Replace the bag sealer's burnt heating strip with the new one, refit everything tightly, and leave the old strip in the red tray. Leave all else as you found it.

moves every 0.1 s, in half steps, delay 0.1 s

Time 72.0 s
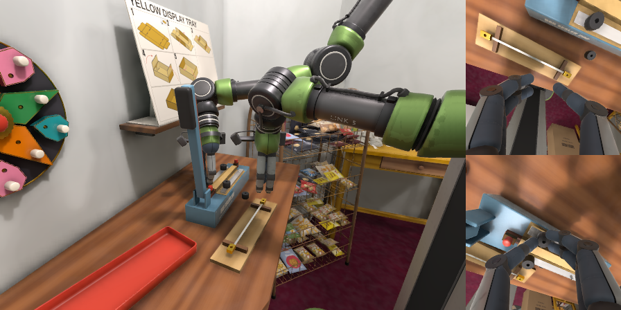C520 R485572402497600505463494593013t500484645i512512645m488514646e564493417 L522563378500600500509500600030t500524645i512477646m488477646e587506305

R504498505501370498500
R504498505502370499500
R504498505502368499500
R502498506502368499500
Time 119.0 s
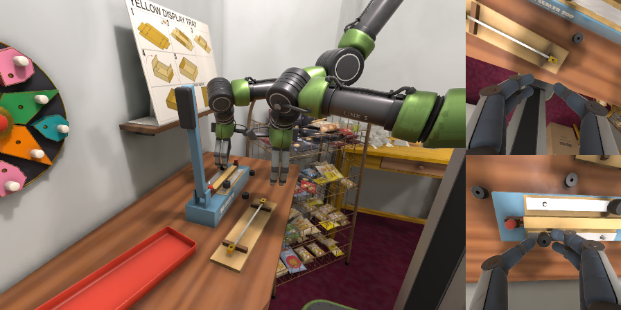C520 R495571429497600495468494405025t500479645i512520646m488521646e577494423 L532563388500600500509500600030t500524645i512477646m488477646e597506315

R504496499499632498500
R504498499500632500500
R504498501500632500500
R504498501499632498500
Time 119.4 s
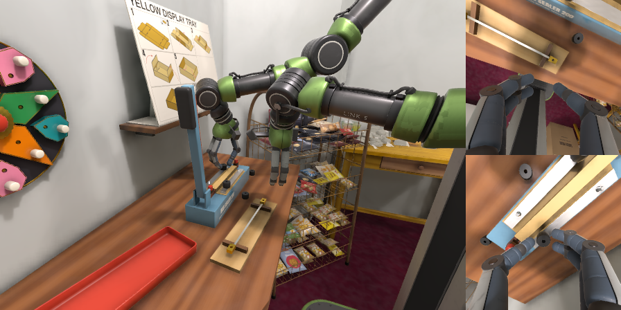C520 R495571429494600498411494455026t500478646i512521647m488521646e566487425 L532563388500600500509500600030t500524645i512477646m488477646e597506315

R502496501499632498500
R502498499499632498500
R502498499498632501500
R504498499498632501500
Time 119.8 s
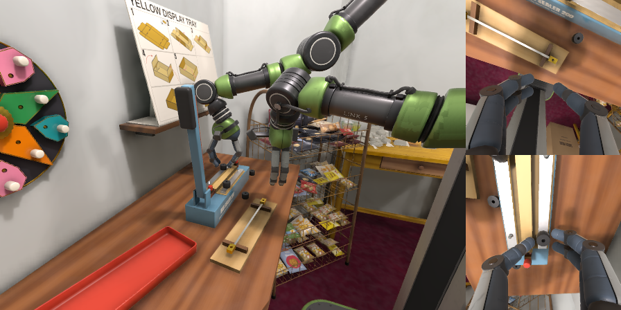C520 R495571429495600502405494531026t500478646i512521647m488521646e563484430 L532563388500600500509500600030t500524645i512477646m488477646e597506315

R504498499498632501500
R504498499498632501500
R502498499498632501500
R502498499498632501500
